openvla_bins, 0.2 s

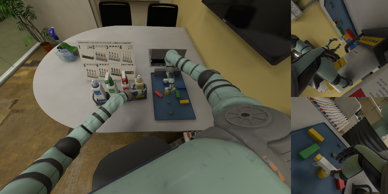R 176 -78 722, -3 55 84, 2 84 -54, 30, tips 12 18 104, 20 61 105, 6 61 105. L -41 -76 671, 12 -67 73, -99 -13 4, 57, tips 13 -3 105, 18 -73 105, 3 -72 106. Base. Head -24 53. Camera 649, 3 -54 -84

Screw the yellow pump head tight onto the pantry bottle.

128 128 128 128 128 128 96 128 128 128 128 128 128 128 128 128 128 128 128 128 128 128 130 129 112 127 128 138 128 128 124 127 128 128 128 128 128
